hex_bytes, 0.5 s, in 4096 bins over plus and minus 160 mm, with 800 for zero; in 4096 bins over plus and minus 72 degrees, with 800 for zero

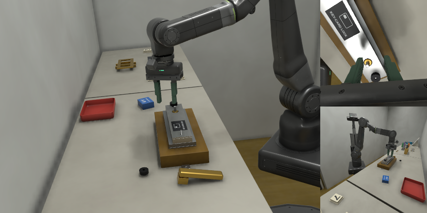R -14 413 1045, 0 100 0, -95 0 31, 41. Base. Camera 1394, -3 39 92, 100 9 0

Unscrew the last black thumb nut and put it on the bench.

4C782992F8037FCCAFA0D800800800
